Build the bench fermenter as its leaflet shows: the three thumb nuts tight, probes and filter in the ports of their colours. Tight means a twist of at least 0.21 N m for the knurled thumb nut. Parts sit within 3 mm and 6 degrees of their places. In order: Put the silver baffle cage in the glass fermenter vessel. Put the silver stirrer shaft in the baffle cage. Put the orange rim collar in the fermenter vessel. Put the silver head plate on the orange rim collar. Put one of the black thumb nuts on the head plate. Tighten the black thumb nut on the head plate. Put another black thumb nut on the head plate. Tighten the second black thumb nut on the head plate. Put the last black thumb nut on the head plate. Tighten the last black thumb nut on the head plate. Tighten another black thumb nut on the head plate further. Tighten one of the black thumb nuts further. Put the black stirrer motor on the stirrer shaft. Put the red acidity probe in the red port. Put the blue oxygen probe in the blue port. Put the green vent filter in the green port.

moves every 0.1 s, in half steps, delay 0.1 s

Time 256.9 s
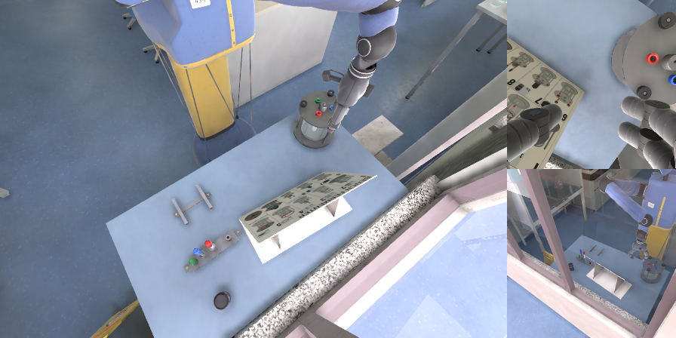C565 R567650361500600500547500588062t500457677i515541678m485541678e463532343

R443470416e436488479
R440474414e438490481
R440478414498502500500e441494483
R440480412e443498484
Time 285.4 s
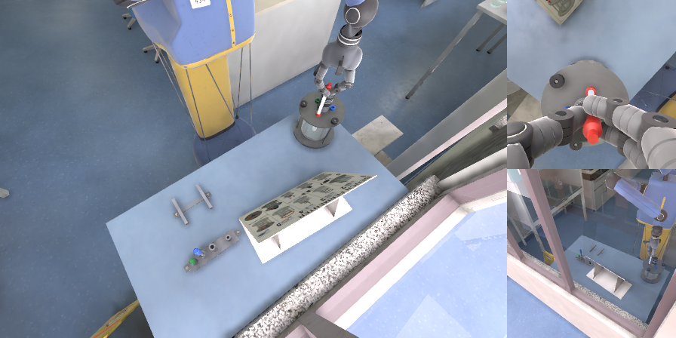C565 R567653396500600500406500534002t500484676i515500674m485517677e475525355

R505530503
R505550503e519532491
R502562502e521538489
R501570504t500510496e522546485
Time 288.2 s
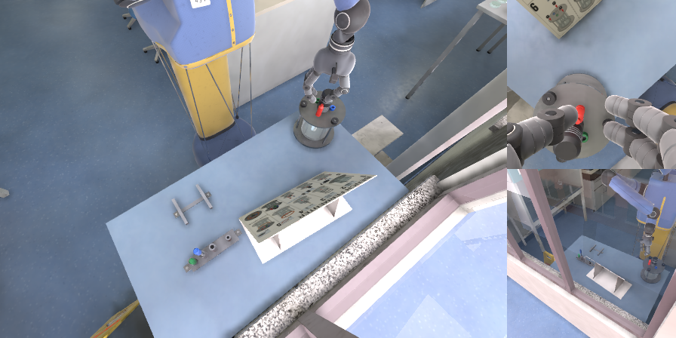C565 R555648381500600500402500522028t500474676i515524678m485525678e457520348

R431480421500480500500e415484476
R430486424500480502500
R429490422498480502500
R429494420498480500500
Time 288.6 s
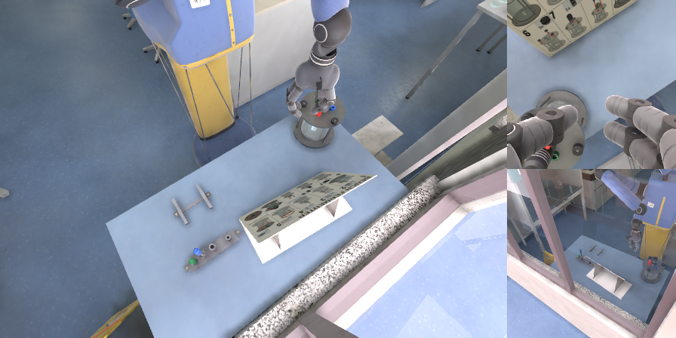C565 R542645366500600501400500509028t500474676i515524678m485525678e442517344

R429496422498480500500e423498485
R429498422498480502500e428498491
R429498422498478502500e430502490
R429504422498478502500e429508487
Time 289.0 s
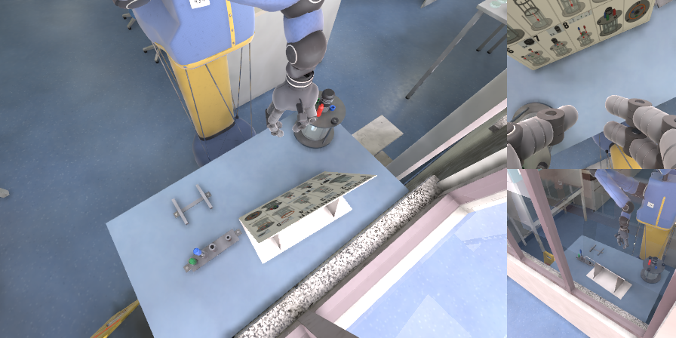C565 R526644348500600500400500493028t500474676i515524678m485525678e425517341

R429504420498480500500e428526477
R429508420498480500500e424544469
R429510420498480502500
R431510421498480502500e434540478
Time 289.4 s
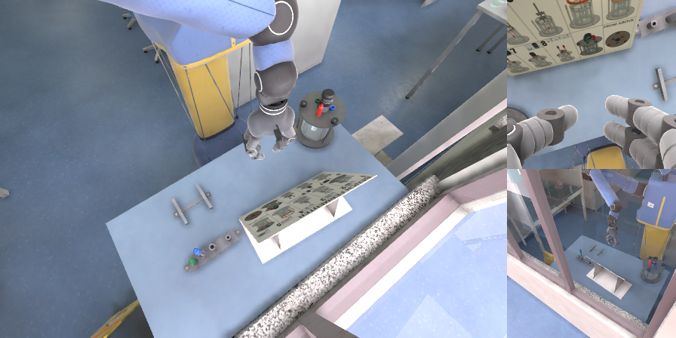C565 R510646330500600500403500477028t500474676i515524678m485525678e408522337

R432510423498480500500e431550474
R429516422498480500500e436542481
R429518422498480500500e448528492
R432520423498480502500e455522495
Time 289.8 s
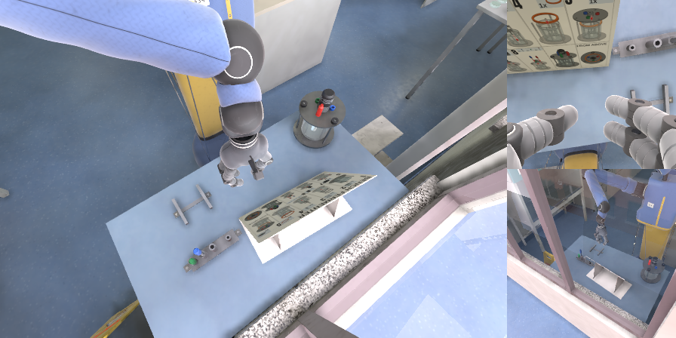C565 R493650310500600501408501461028t500474676i515524678m485525678e390531332

R432520423498482502500e459522494
R434524423498482500500e455540487
R432528423498480500500e451556483
R432534425498480500500e460546488
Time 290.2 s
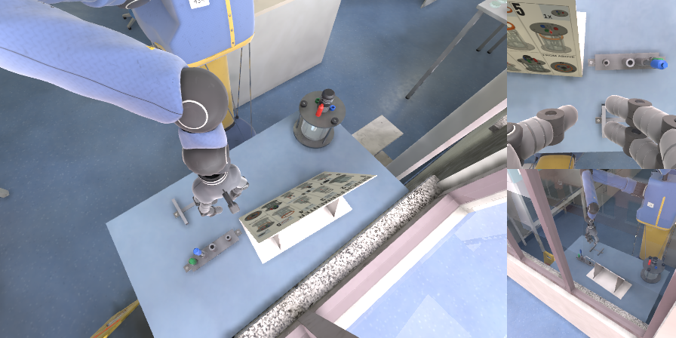C565 R480655295500600501414500450028t500474676i515524678m485525678e382535331

R434540427498482500500e472536490
R439542430498482500500e478538489
R442550436498484500500e473560482
R454554448498486500500e479562481
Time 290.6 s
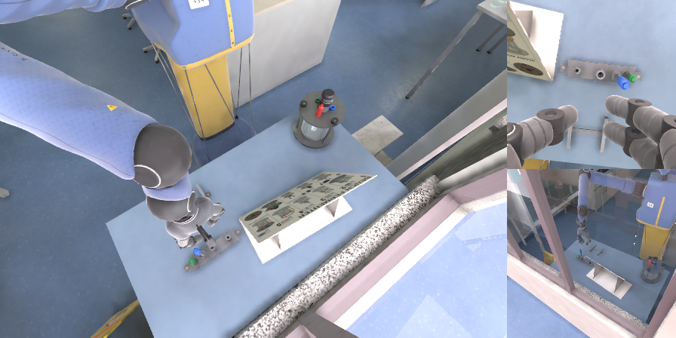C565 R465664279500600501422501438028t500474676i515524678m485525678e375544329

R466556463496490501500
R481546481
R493532495498498500500
R498514502
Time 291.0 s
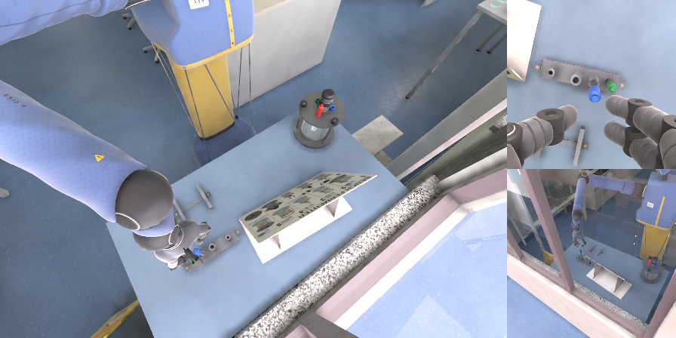C565 R457677269500600500427500432028t500474676i515524678m485525678e371554326

R501504504
hold
hold
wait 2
R501494504
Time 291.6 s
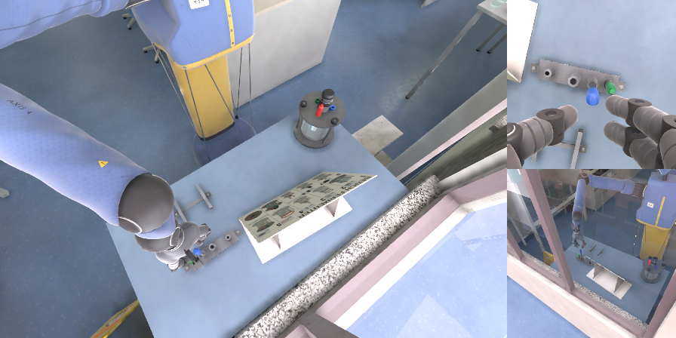C565 R457678269500600500427500432028t500474676i515524678m485525678e371555326

hold
hold
R501496504
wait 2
R504508499
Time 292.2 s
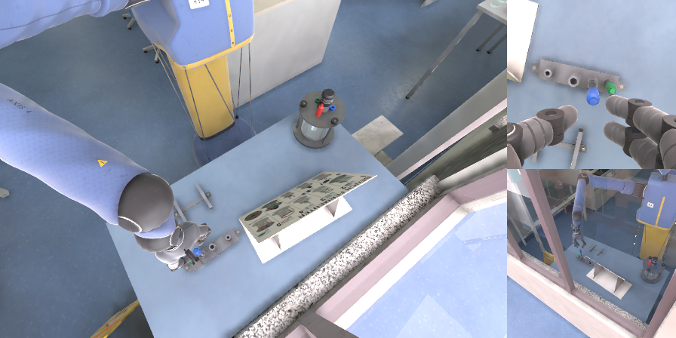C565 R457678269500600500427500432028t500474676i515524678m485525678e371555326

R507522495e510528488
R509534493e509548482
R507542493e510546484
R504544497
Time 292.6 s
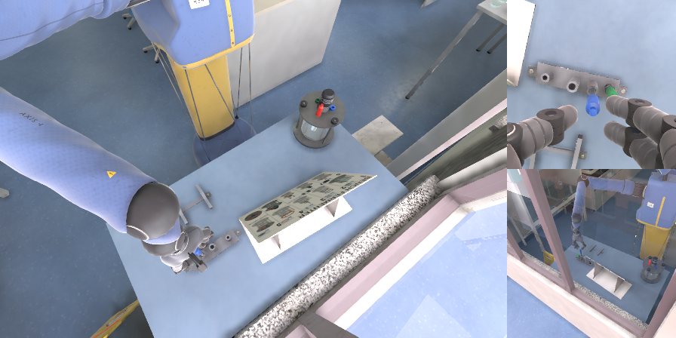C565 R458686267500600501427500432028t500474676i515524678m485525678e373561323

R500538502
R501530504
R501522504
R501512504
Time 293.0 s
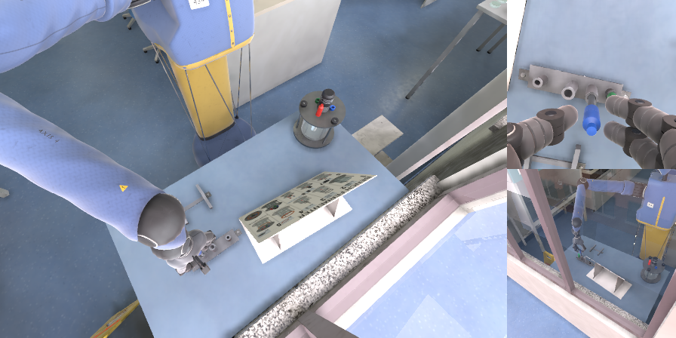C565 R458693267500600500427500432028t500474676i515524678m485525678e374565322

hold
hold
hold
R500498502t500505500i500495500m500495500
hold
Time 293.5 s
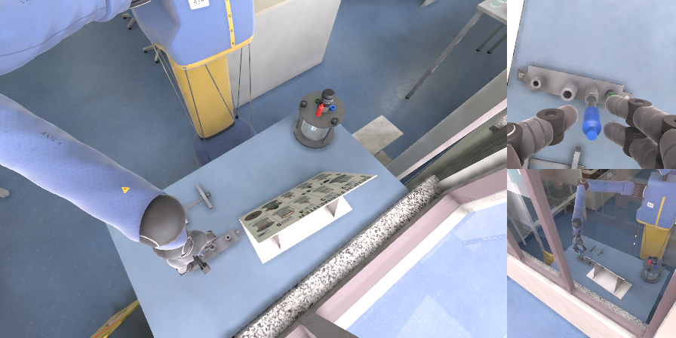C565 R458694267500600500427500432028t500474676i515524678m485525678e374566322

Ri500495500m500495500
Rt500504500i500495500m500495500
Rt500504500i500495500m500495500
Rt500504500i500495500m500495500
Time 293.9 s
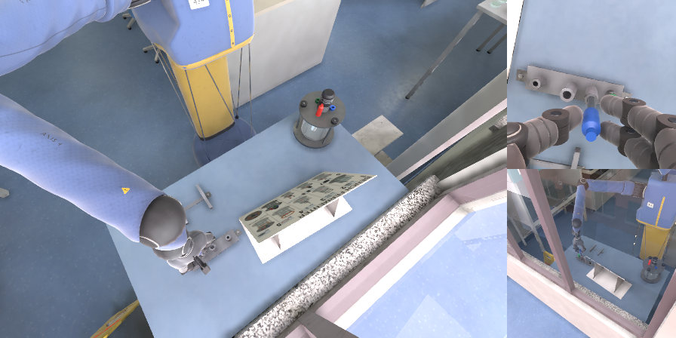C565 R458694267500600500427500432016t500480676i515518678m485518678e374566322

Rt500499500i500495500m500499500
Rt500499500i500495500
Ri500495500
Ri500495500
